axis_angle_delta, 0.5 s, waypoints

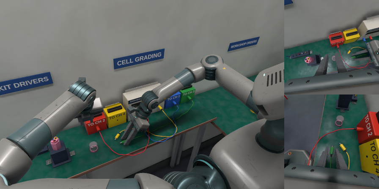R 534 208 18, 3 50 -87, 100 -5 0, 29. L 557 375 210, 46 -5 -88, -10 -99 0, 29. Camera -83 455 820, 70 -38 -61, -46 -89 3

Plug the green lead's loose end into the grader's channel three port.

right position: 0.0 0.0 -0.1; rotation: 0.52 -0.70 -0.49 0.1; gripper: 0.0
left position: 0.0 0.0 0.0
